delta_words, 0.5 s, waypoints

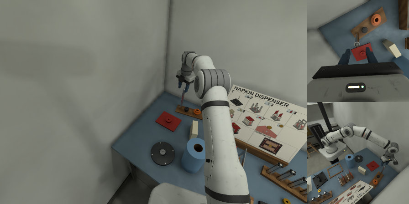R 203 597 723, 1 100 0, 61 0 -79, 48. Base. Camera 829, 0 71 70, 100 0 0

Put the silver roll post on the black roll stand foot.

R right 16 down 48 away 13
